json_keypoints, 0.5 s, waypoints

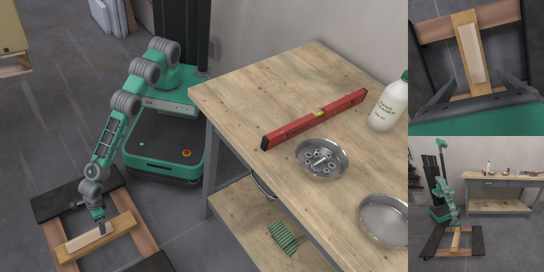R 656 -163 254, 6 -6 -100, -70 -71 0, 110. Camera 1275 422 1669, -66 -12 -74, -22 98 4
{"arm": {"points": [648.9, -155.5, 373.8, 701.7, -116.3, 254.3, 610.7, -208.8, 254.2]}}

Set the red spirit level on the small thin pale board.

{"arm": {"points": [649.0, -155.3, 503.2, 701.8, -116.2, 383.7, 610.7, -208.6, 383.6]}}
